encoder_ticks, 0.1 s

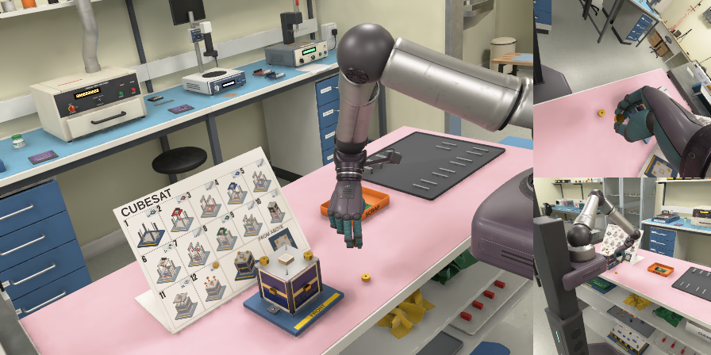R joints -32 65 -43 95 -109 -81 13, 454 98 955, 0 0 -100, -53 85 0, 11, tips 15 35 124, 25 60 125, 6 61 125, -10 40 59, -21 41 53. Torso joints 845. Base. Camera -223 833 1585, 73 -55 -41, -64 -75 -14
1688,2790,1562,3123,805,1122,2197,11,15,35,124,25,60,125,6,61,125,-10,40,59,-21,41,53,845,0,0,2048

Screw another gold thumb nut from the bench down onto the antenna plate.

1633,2789,1555,2989,611,1025,2082,0,19,56,116,22,49,121,5,51,121,-10,41,57,-21,41,52,845,0,0,2048
